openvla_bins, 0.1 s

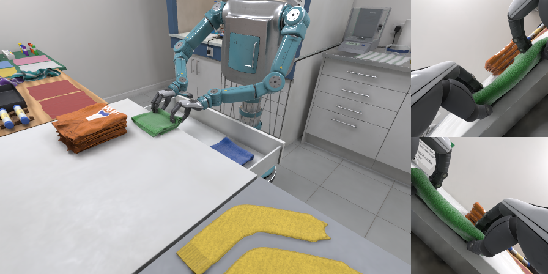R -238 -128 1167, -39 92 -7, -43 -25 -87, 15, tips 15 28 125, 21 59 126, 5 58 126. L -139 -75 1080, -57 81 9, 62 36 70, 19, tips 15 -27 124, 21 -61 126, 4 -61 125. Base. Camera 1364, 0 -84 -54

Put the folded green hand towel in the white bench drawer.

128 127 128 131 128 127 0 128 129 128 128 127 128 128 127 128 128 128 128 129 129 127 0 128 128 128 128 129 128 128 129 128 128 128 128
